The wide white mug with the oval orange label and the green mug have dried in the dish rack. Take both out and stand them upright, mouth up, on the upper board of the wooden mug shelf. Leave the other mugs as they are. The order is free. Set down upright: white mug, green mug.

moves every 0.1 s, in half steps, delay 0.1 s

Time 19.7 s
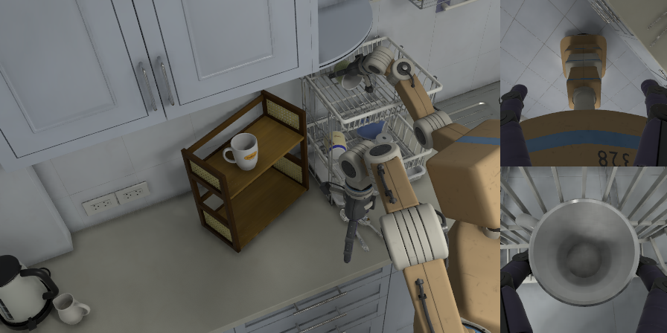C546 R554784628468565568407492464092t500444647i500553647e606775537 L536757439500600500541500591126t500575646i500426647e548680377

Ri500495500
Ri500495500
Ri500495500
Ri500495500
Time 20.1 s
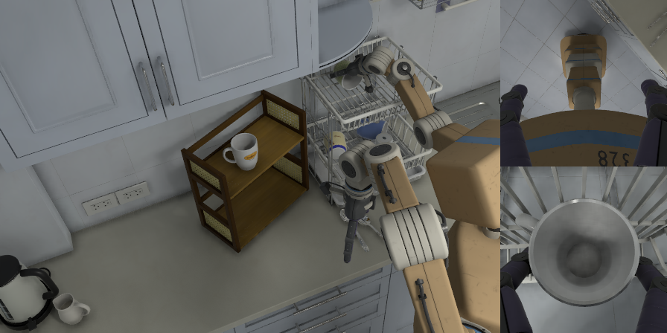C546 R554784628468565568407492464089t500441647i500547647e606775537 L536757439500600500541500591126t500575646i500426647e548680377

Ri500495500
Ri500495500
Ri500495500
Ri500495500
Rt500502500i500499500
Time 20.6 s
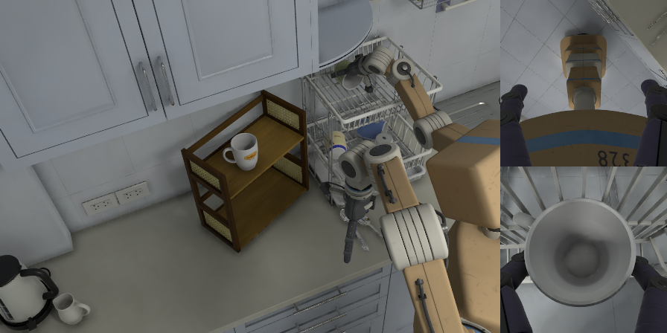C546 R554784628468565568407492464085t500441646i500543647e606775537 L536757439500600500541500591126t500575646i500426647e548680377

Rt500511500i500491499
Rt500522499i500477496
Rt500529497i500465491
Rt500527497i500465490
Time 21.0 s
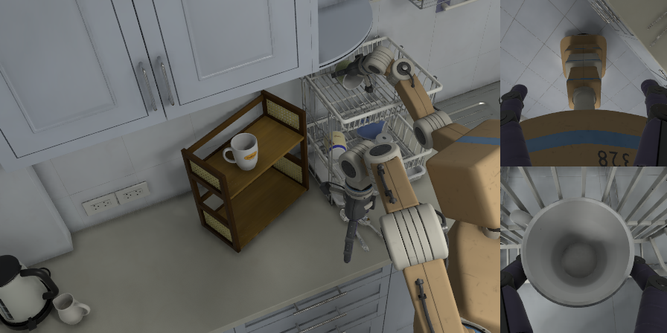C546 R554784628468565568407492464072t500449646i500538646e606775537 L536757439500600500541500591126t500575646i500426647e548680377

R505490494t500528496i500462488
R506482492
R510472486499502504500
R517464480498504507500
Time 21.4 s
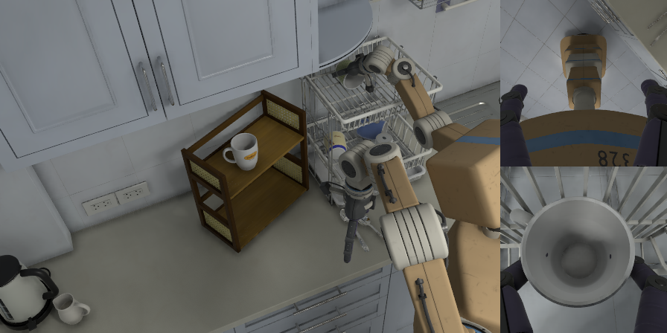C546 R555783627468565568407491464071t500451646i500538646e605775537 L536757440500600500541500591126t500575646i500426647e548680376

R522458475496508514500
R529456470492512523500
R532458467489518533500
R534462467485526540500
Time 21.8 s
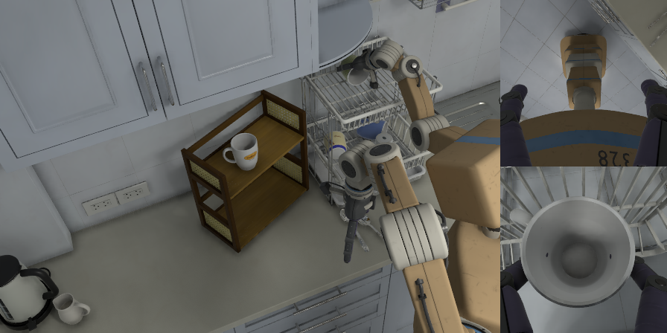C546 R560775623464564568407477472071t500451646i500538646e600778534 L536757439500600500541500591126t500575646i500426647e548680376

R528470468480530546500
R520476471479530548500
R513480473478530551500
R507482475478530551500
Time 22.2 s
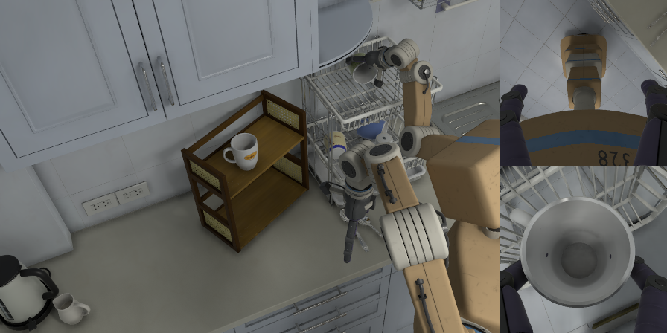C546 R564771618458560568414449492071t500451646i500538646e594779530 L536757439500600500541500591126t500575646i500426647e548680376

R501482477477528549500
R497482478475528547500
R493484477475526547500
R489482476475526549500
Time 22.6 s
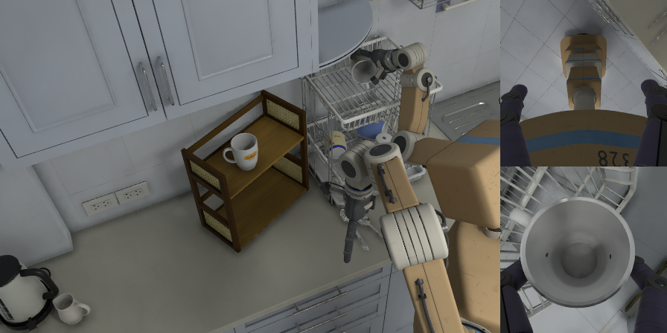C546 R565768613451555567440423520071t500451646i500538646e587780526 L536757439500600500541500591126t500575646i500426647e548680377

R484482474473524550500
R479484471473522548500
R471482465473522548500
R463480461471520549500
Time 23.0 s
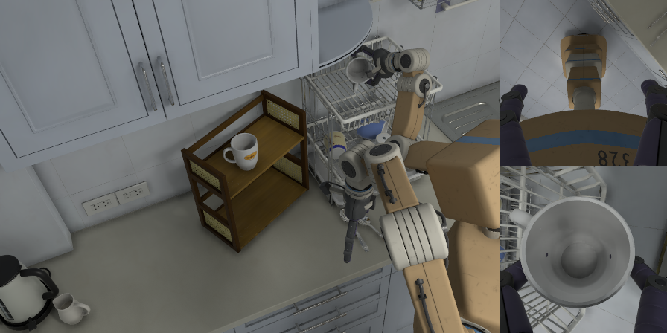C546 R560765608443548566481414547071t500451646i500538646e579780519 L536757439500600500541500591126t500575646i500426647e548680377

R450480452471516549500
R436478442470512547500
R425478433472510544500
R417480427472506540500
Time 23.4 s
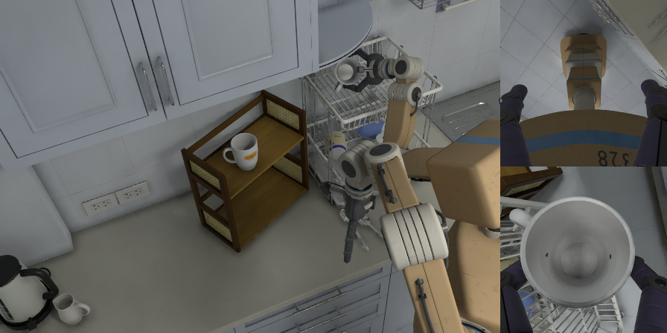C546 R549761599435542564514424563071t500451646i500538646e573780512 L536757439500600500541500591126t500575646i500426647e548680377

R411486427473502535500
R410494429475500528500
R416506436477500520500
R426516447476502511500
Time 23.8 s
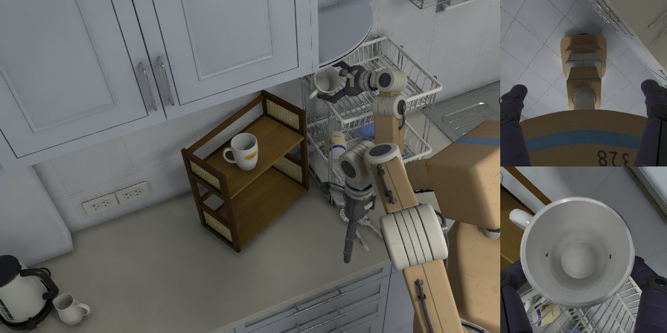C546 R530759584427536558533444576071t500451646i500538646e569785501 L536757439500600500541500591126t500575646i500426647e548680377

R431528458475504506500
R438540467471506502500
R442554476470510497500
R443570484467514493500
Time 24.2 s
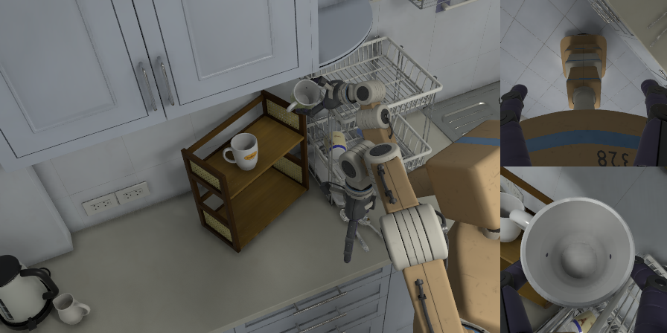C546 R514766575427543553539462584071t500451646i500538646e574790501 L536757440500600500541500591126t500575646i500426647e548680377

R445580492464518490500
R454578499463522488500
R461570508465524488500
R466558510467524489500
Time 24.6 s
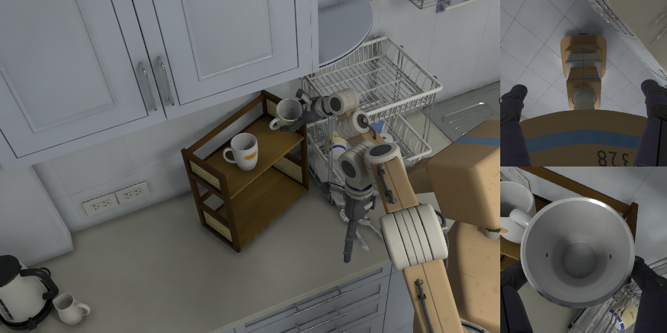C546 R502784574438561549549481585071t500451646i500538646e576789507 L536757439500600500541500591126t500575646i500426647e548680377

R471544513472524492500
R473532514477522494500
R475524514482518495500
R478518511486512496500
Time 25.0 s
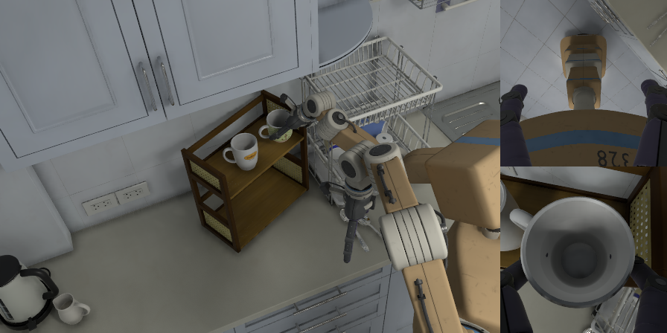C546 R495797578452576544564496577071t500451646i500538646e569775510 L536757439500600500541500591126t500575646i500426647e548680377

R482514510491508498500
R486508508496506499500
R490504507498504501500
R491502505
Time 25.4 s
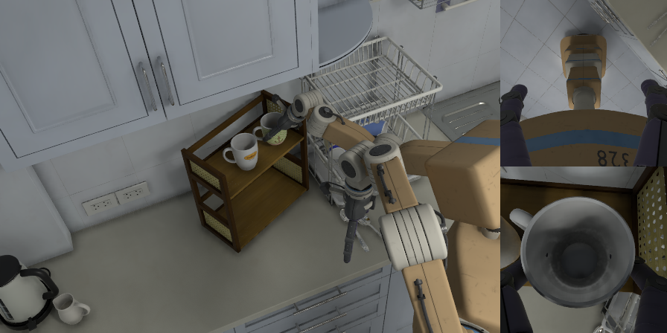C546 R490801581457580542569499572071t500451646i500538646e566766512 L536757439500600500541500591126t500575646i500426647e548680377

R496500499
R501496498
hold
hold
